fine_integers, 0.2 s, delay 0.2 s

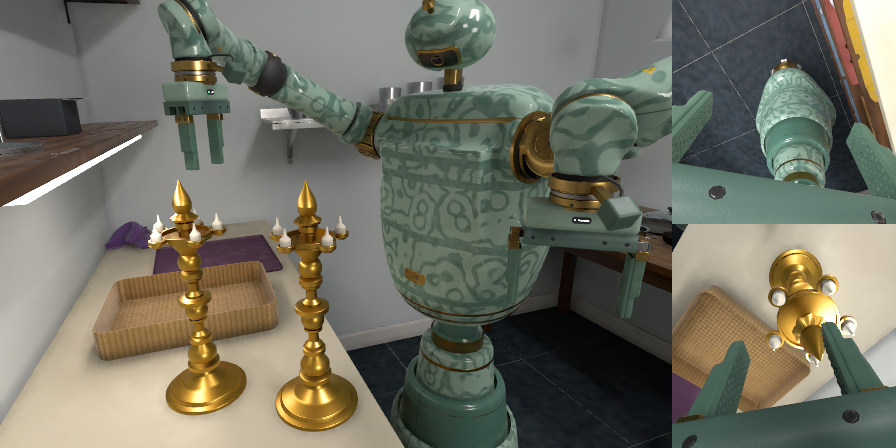R 537 -105 436, 0 0 -100, 78 62 0, 60. L 257 365 284, -1 -1 -100, 57 -82 0, 110. Base. Camera 741 592 523, -53 -80 -28, -83 56 -3
53749,-10501,43638,13649,28242,4,5983,25703,36503,28398,29944,9430,-189,11000,0,0,0

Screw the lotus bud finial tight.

46257,-8455,43783,13707,28287,-36,5983,25681,36482,28419,29947,9431,-172,11000,3,3,0
